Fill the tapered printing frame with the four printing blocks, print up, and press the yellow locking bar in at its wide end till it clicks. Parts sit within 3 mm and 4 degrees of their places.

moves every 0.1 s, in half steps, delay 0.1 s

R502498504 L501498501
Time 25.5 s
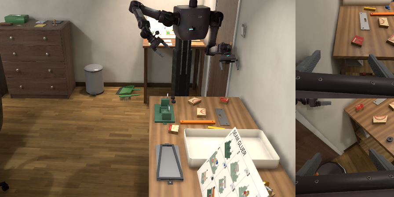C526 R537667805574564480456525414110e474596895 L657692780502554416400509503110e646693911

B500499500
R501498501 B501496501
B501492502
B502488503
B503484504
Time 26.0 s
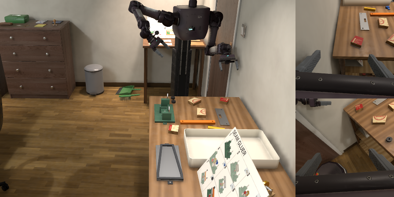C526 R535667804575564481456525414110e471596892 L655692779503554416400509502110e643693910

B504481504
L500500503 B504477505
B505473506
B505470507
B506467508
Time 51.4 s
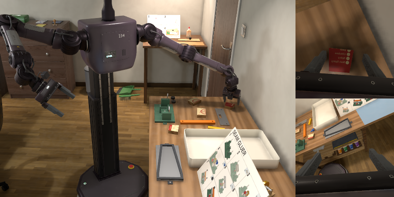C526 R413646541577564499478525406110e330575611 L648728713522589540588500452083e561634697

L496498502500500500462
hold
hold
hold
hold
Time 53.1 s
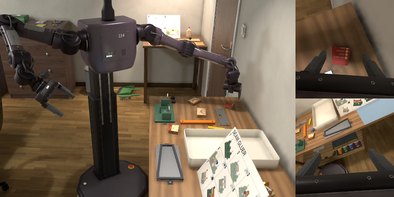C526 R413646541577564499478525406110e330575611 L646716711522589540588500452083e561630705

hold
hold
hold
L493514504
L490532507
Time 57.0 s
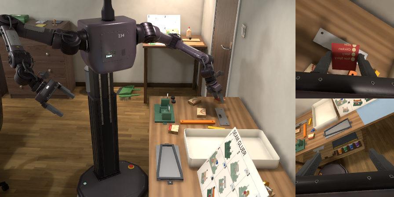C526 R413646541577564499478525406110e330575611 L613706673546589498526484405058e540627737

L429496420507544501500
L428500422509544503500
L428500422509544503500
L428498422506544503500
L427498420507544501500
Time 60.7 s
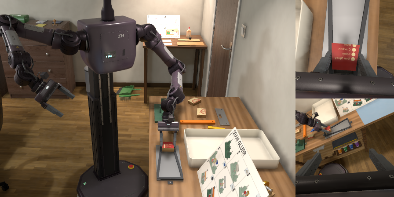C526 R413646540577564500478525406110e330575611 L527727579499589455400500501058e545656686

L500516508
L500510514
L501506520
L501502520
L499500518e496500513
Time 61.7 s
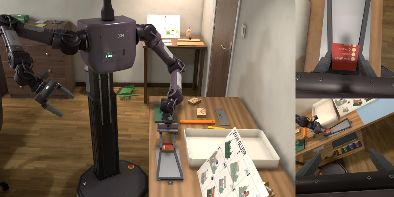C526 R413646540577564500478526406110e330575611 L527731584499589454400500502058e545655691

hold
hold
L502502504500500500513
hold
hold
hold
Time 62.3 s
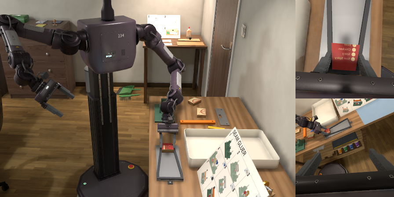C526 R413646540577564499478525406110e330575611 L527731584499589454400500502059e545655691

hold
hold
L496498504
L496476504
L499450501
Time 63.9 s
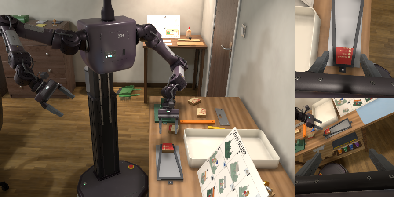C526 R413646540577564500479525406110e330575610 L528709584500589454400500501071e548653691

B501493535
B502490548
B502487558
B503486566
B503486570
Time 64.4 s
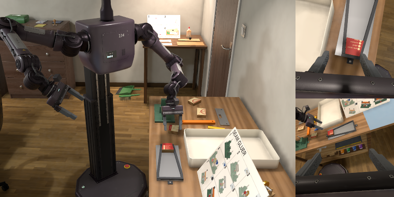C526 R432646534576564513495525403110e339575586 L537709597507589455401500484071e538653707

B503486570
B503486567
B503487562
B502489553
B501491541
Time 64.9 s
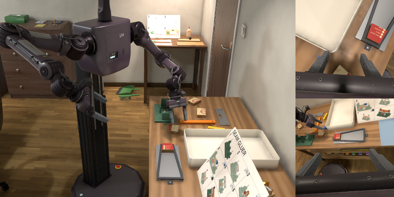C526 R461646531570564532520526405110e357575559 L547709618519589458409500460071e520652725

B501494528
B501497514
hold
hold
hold
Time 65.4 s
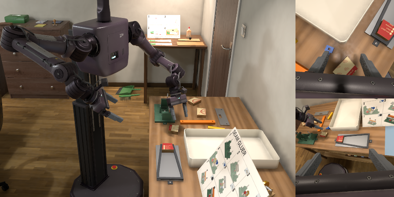C526 R469646531568564537526526407110e362575553 L548709625522589460412500453071e516652728

hold
L493502507501488501524
L488508513503474503500
L484510518504464504500
L482512519504458504500
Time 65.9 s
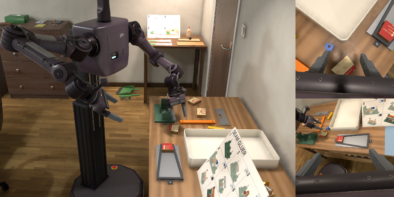C526 R469646531568564537526526407110e362575553 L547711626525590464419500442071e514655727

L479514519503454503500
L478514521503452500500
L479512522501452499500
L479514522500452497500
L479514522498454496500
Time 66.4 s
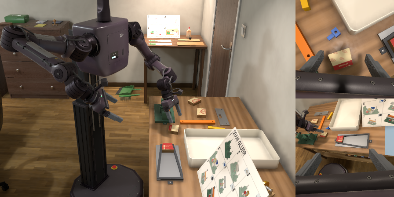C526 R469646531568564537526526407110e362575553 L541714631537591480452500412095e507660726

L482516519497458494500
L486528515498468496500
L492536509500480497500
L497524506
L499508504499498499500
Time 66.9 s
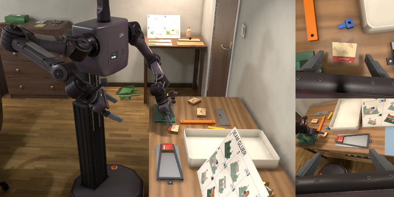C526 R469646531568564537526525407110e362575553 L537721635544589492481501402095e511657726

hold
hold
L507516501
L514532500
L514540500
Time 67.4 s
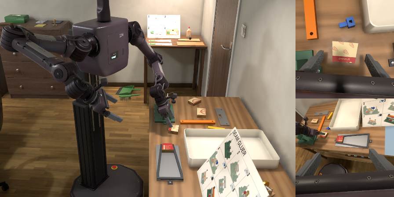C526 R469646531568564537526525407110e362575553 L538724635545589492481500402095e514655725

L508540500500502500500
L504532501
L500522503
L497512503
hold
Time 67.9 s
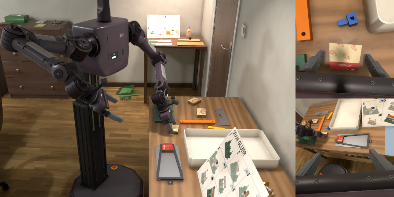C526 R469646531568564537526526407110e362575553 L540733634545589492480501402095e518653723

hold
L499500501499500501462
hold
L500498503
hold
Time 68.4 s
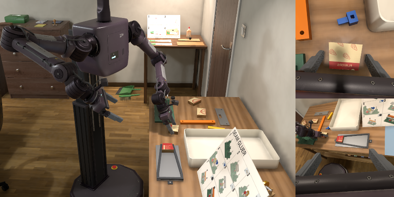C526 R469646531568564537526525407110e362575553 L540734634544589491480500402095e518653723

hold
hold
hold
hold
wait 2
L499470501
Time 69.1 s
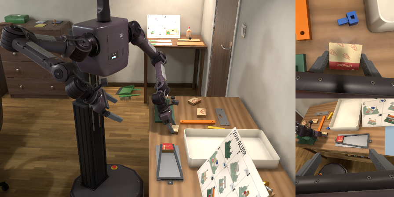C526 R469646531568564537526526407110e362575553 L540733634544589491480500402071e518653723

L499440499
L497418489500504500500e451532506
L494408478499512501500e426550491
L492418456495526506500e425556466
L489438432492540509500e441552440
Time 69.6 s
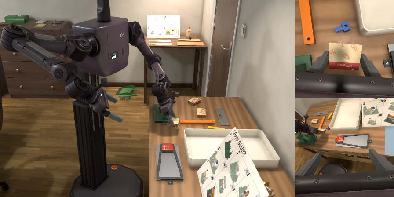C526 R469646531568564537526525407110e362575553 L539714630542590486473498404071e503663722

L487458417490550507500e475532433
L483474410492552503500e512512440
L484484406496554496500e541498445
L484490406500554492500e551488443
L484494406502554489500e553482440
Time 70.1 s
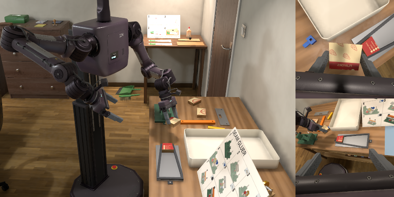C526 R469646531568564537526526407110e362575553 L535706605528589465431493428071e507666705

L481498406502554486500e552478436
L481504406502554489500
L483510407503554491500
L481520409501554499500
L482534414502552504500
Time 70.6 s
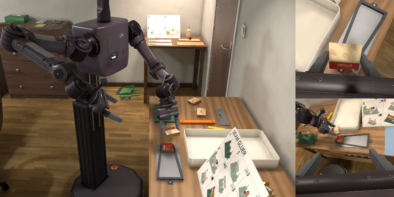C526 R469646531568564537526525407110e362575554 L530708578515589456404503472071e518659684

L485554434500542503500
L489568457499528501500e494488453
L494566480499514501500
L498554496
L500530503
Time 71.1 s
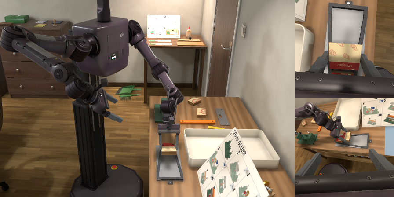C526 R469646531568564537526526407110e362575554 L527724564500589455400500501071e518655673

L500508503
hold
hold
L499506504499502501500
L499514507499504501500
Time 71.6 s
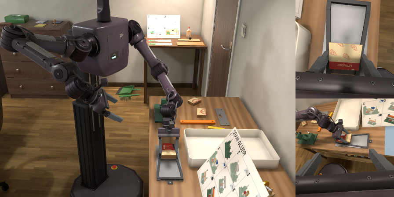C526 R469646531568564537526525407110e362575554 L527726564500589455400500500071e518655673

L499518507
L499516510
L498510514
L499504518
L501502520
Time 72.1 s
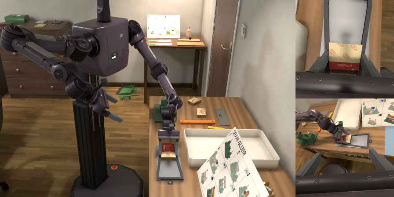C526 R469646531568564537526526407110e362575554 L527731567499589454400500502071e518656675

L501500520
L499498513
L500500508
hold
L499502504
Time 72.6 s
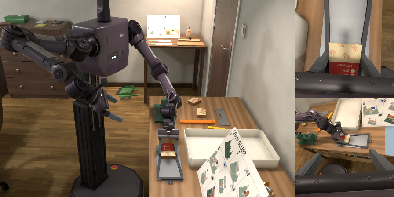C526 R469646531568564537526525407110e362575554 L527731569499589454400500502071e518657677

L499502504
hold
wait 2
L499502504500500500513
hold
hold
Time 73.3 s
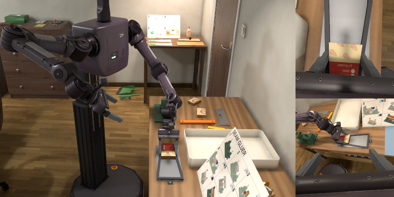C526 R469646531568564537526525407110e362575554 L527731569499589454400500502071e518657678

hold
hold
hold
L502486504
L502458504
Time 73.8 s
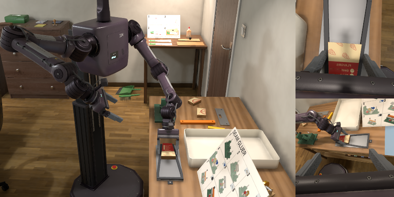C526 R469646531568564537526526407110e362575553 L527731570499589454400500502084e518657678

L501426501e507494501
L500408503
L502402516501498499524
L511404532504494496500
L522420556504492493500
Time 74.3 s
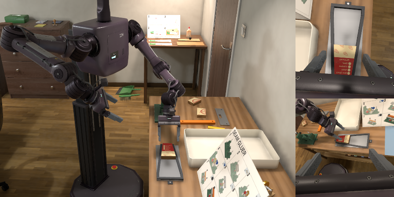C526 R469646531568564537526526407110e362575554 L528707573501589455400502500084e522655681

L528442578504488490500e511500541
L533462594507484487500e507504554
L536476602507482487500
L537484603507482487500e526478574
L537488603507484487500e542454581
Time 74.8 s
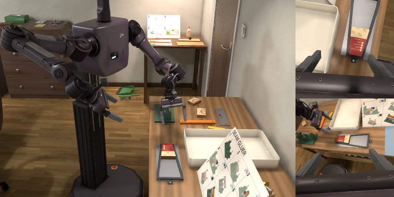C526 R469646531568564537526525407110e362575554 L538697598518590460402514486108e526653698

L537488603507484487500e545440583
L536490605507484490500e537434581
L534494604507484493500e518446577
L533496605507484496500
L533498605508484497500
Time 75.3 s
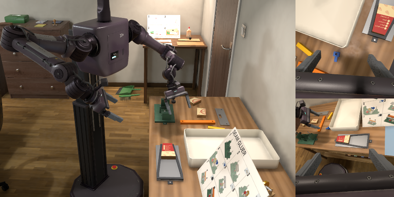C526 R469646531568564537526526407110e362575553 L547695623531590469406523473108e533640717

L533500605508484497500
L534500604508484497500
L533500605508484497500
L534498604508484497500
L533500605507486498500
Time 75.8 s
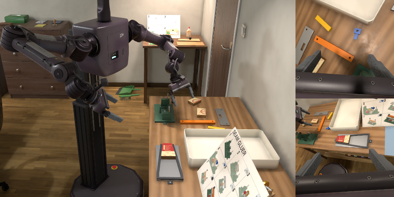C526 R469646531568564537526526407110e362575553 L558694655538591482413529460108e528625742

L532500604507486498500
L532498604507484496500
L533500602506484497500
L533502602500486500500
L532506601494488500500
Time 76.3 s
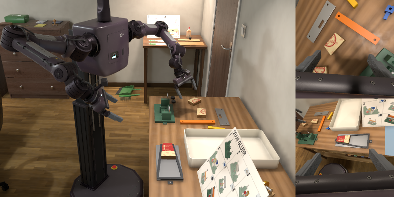C526 R469646532568564537526525407110e362575553 L566695680542591492419533451108e521610754

L530508599490490502500
L530508597486490506500
L529510595480490509500
L529512595476492508500
L529512595476492508500
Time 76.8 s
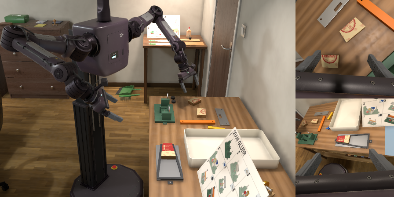C526 R469646532568564537526525407110e362575553 L576698710537591482424519438108e510583760

L527522591478492509500
L525538584479494511500
L521558566482496508500
L514576546487496505500
L505582527494496503500
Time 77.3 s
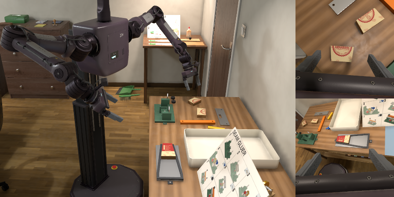C526 R469646532568564537526525407110e362575553 L583711730531589468427501432108e512590760

L500570511499498501500
L497546503500500500500
L497518500
hold
L499498499
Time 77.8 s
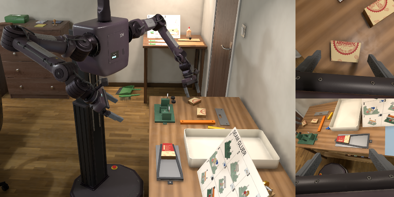C526 R469646532568564537526525407110e362575553 L583722731531589467427500432108e515599759

hold
L501506496
L505522489
L507534484499500499500
L505538489
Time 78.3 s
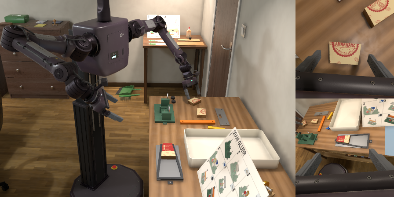C526 R469646532568564537526525407110e362575553 L585727729531589467427500432108e516604758

L503536494
L500528497
L497516500
L497506500
hold
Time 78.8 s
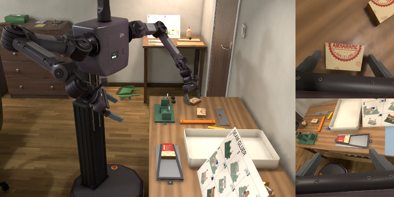C526 R469646532568564537526525407110e362575553 L585733728531589467427500432108e517610757

hold
L499498501500500500462
hold
hold
hold
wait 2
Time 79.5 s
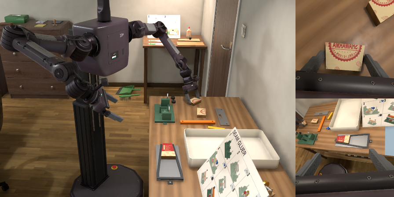C526 R469646532568564537526525407110e362575553 L585734728531589467427500432084e517611757

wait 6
L499498499
hold
hold
L497498500
hold
L497494500
L497468500
L497440500501500499500
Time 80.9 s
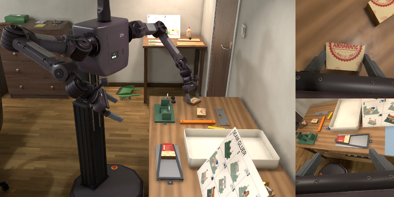C526 R469646532568564537526525407110e362575553 L585731728531589467427500432084e517608757

L493418488503500497500
L486412468506502497500
L481424444511504494500
L476444423515506492500
L472466410517508491500
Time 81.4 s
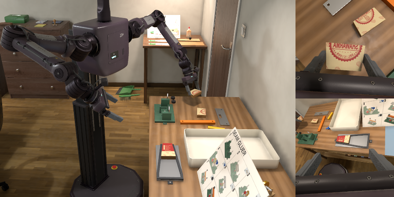C526 R469646532568564537526525407110e362575553 L581711717535590474426509434084e513592760

L471478405518508490500
L470486403520508491500
L469488405520508491500
L470488403517508491500
L469488402514508494500
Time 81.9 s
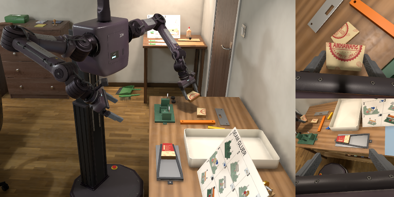C526 R469646532568564537526525407110e362575553 L573707690541590487422527443084e517603758

L467490401510510495500
L467492401504512498500
L467496398500512500500e532572451
L467498398496512502500
L467498398494514503500
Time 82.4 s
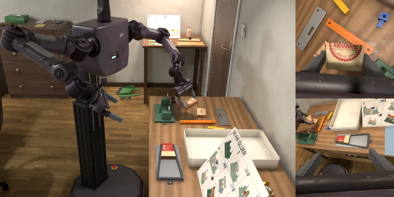C526 R469646531568564537526525407110e362575553 L564705661541590485417530453084e525623746

L466500399493514504500
L464500398492514503500
L466498396492514503500
L467498398492514503500
L467498398490514502500
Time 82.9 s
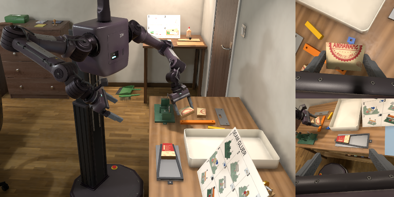C526 R469646531568564537526525407110e362575553 L555705632536590474410525463084e530638727

L466498399490514502500
L466498399492514500500
L466500399493516502500
L466500399493516504500
L466502399493514507500
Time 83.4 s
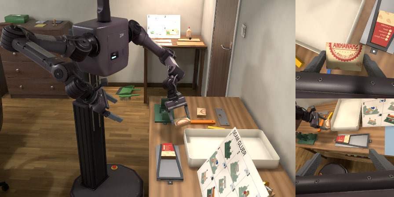C526 R469646531568564537526525407110e362575553 L545706603529588463405520475084e532646706

L464504401495514509500
L464506401497514509500
L463508402497514509500
L463510402498516511500
L464512404496516513500e477496407
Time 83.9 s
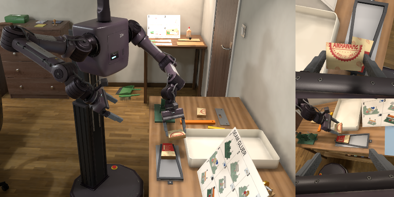C526 R469646531568564537526525407110e362575554 L536708577517589458402512486083e530648686

L466516405496514513500e472492408
L465524409496514510500e469486408
L472542424496512507500
L480558445496508507500
L491558472
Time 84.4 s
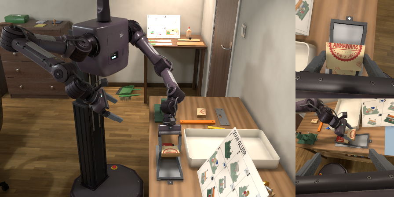C526 R469646531568564537526526407110e362575554 L527719551501589455400501500083e521644658

L496548493499502501500
L499528504
hold
hold
hold
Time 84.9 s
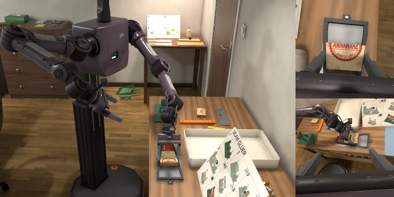C526 R469646531568564537526525407110e362575554 L527726550500589455400500501084e518645655

L500500503
hold
L500502506
L500510508
L502518510
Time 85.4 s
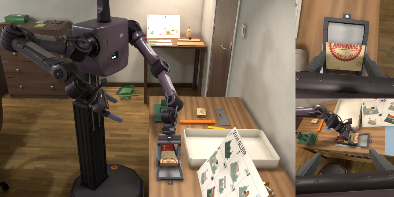C526 R469646531568564537526526407110e362575554 L527727550500589455400500501084e518645655

L500518511
L499512513
L499508518
L498504520
L498500520
